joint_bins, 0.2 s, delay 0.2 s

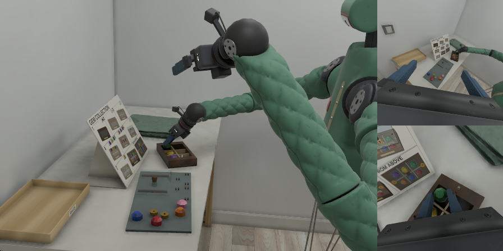R joints 43 59 -57 115 -152 78 73, 777 -386 64, 60 -23 -76, -36 -93 1, 33. L joints 20 69 26 120 -62 78 -16, 572 468 568, 50 -76 -41, -83 -56 2, 110. Torso joints 684. Base. Camera 478 1511 758, 10 -95 -30, -99 -12 3

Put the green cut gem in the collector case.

126 128 127 127 126 126 129 53 128 128 128 128 128 128 128 255 128 128 128 128
